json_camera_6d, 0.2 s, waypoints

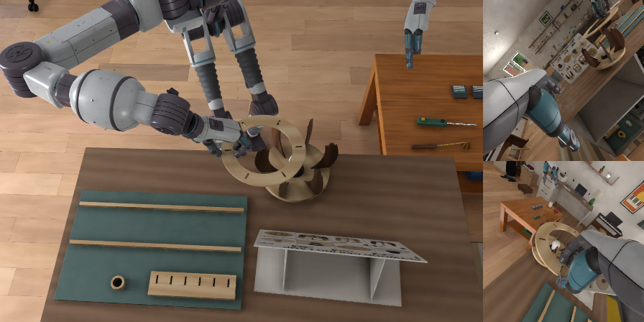R -41 -29 1347, 8 52 85, 99 -13 -2, 31, tips 21 34 153, 34 85 155, 9 85 154. L 541 -339 1521, 13 78 61, 31 -62 72, 83, tips 21 14 152, 22 -125 154, 8 -54 93. Base. Camera 1394, -4 -51 -86
{"right": {"position": [-0.041, -0.029, 1.347], "rotation": [-0.099, -0.845, 0.526, 0.992, -0.128, -0.019], "gripper": 0.031, "thumb": [0.021, 0.034, 0.153], "index": [0.034, 0.085, 0.155], "middle": [0.009, 0.085, 0.154]}, "left": {"position": [0.541, -0.339, 1.521], "rotation": [-0.943, -0.098, 0.319, 0.309, -0.618, 0.723], "gripper": 0.083, "thumb": [0.021, 0.014, 0.152], "index": [0.022, -0.125, 0.154], "middle": [0.008, -0.054, 0.093]}, "base": [0.000, 0.000, 0.000]}

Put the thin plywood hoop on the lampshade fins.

{"right": {"position": [0.007, -0.042, 1.353], "rotation": [-0.116, -0.845, 0.522, 0.989, -0.148, -0.020], "gripper": 0.016, "thumb": [0.023, 0.060, 0.145], "index": [0.032, 0.070, 0.150], "middle": [0.008, 0.072, 0.150]}, "left": {"position": [0.541, -0.339, 1.521], "rotation": [-0.943, -0.098, 0.319, 0.309, -0.617, 0.724], "gripper": 0.083, "thumb": [0.022, 0.013, 0.152], "index": [0.022, -0.129, 0.153], "middle": [0.008, -0.054, 0.093]}, "base": [0.000, 0.000, 0.000]}
